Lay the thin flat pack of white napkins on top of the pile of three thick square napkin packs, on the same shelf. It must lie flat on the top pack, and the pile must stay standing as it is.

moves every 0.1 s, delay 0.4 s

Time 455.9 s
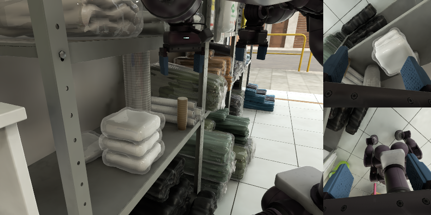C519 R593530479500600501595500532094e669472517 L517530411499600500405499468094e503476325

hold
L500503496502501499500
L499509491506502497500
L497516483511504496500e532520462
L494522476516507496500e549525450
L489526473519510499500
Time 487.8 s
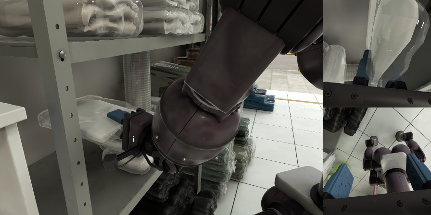C519 R593543479500600500595500531094e665499526 L471553380422482560514402489023e529490307

L517500546499504499500
L518500548499504499500e485522512
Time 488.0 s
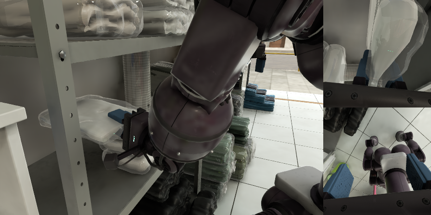C519 R593543478500600500595500531094e665499526 L472553382422483561514402489023e526489309

L519500549500503499500e483525515
L519500549500503499500
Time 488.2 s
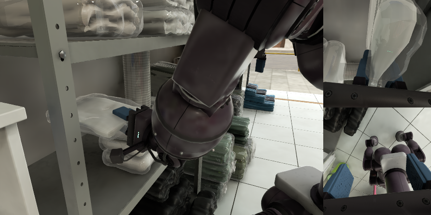C519 R593543478500600500595500531094e665499526 L474553388423483561514402489023e525491310

L519501548499504499500
L518504546497504498500e479524524
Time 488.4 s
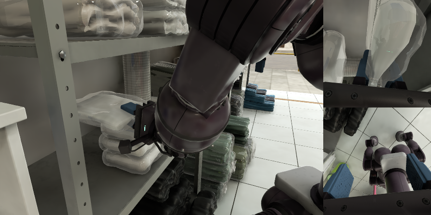C519 R593543478500600500595500531094e665499526 L478553397424484563512401490023e523495311

L514514537493503493500e478516525
L508523526490502489500e483509519
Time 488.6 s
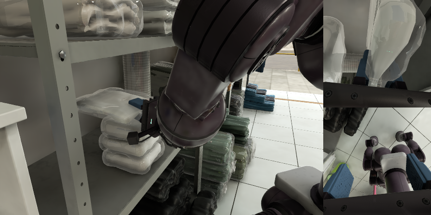C519 R593543478500600500595500531094e665499526 L482553408425484564512401490023e520501314

L503526513489501488500e488502513
L500522504491501490500
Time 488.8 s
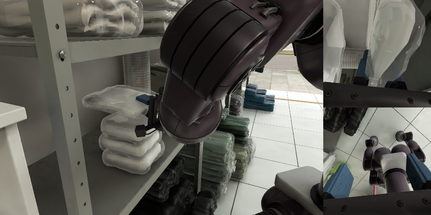C519 R593543479500600500595500531094e665499526 L486553418427485566511401490023e517508318

L499513500495500494500
L500505499498500498500
